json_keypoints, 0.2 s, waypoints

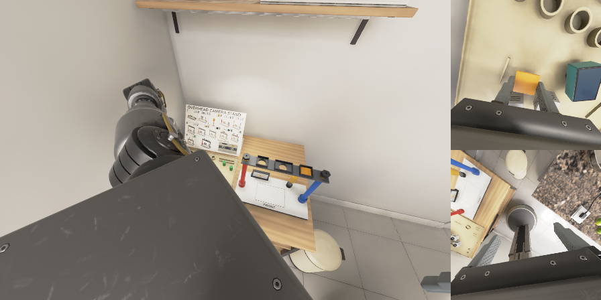R 352 -159 536, 0 0 -100, 0 -100 0, 110. L 170 672 48, 0 0 -100, 83 -56 0, 45. Base. Head 58 49. Camera 93 67 834, 35 56 -75, 85 -53 0
{"right": {"points": [352.3, -159.4, 655.9, 352.1, -94.4, 535.9, 352.1, -224.4, 535.9]}, "left": {"points": [170.3, 671.8, 168.5, 197.1, 653.5, 48.5, 143.5, 689.9, 48.5]}, "base": [0.0, 0.0, 0.000], "head": [1.008, 0.848]}

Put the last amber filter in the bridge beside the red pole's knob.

{"right": {"points": [351.6, -160.4, 655.9, 351.5, -95.3, 536.0, 351.6, -225.3, 535.8]}, "left": {"points": [199.1, 663.4, 208.7, 221.6, 647.5, 88.7, 176.6, 678.9, 88.7]}, "base": [-0.1, 0.1, 0.000], "head": [1.006, 0.849]}
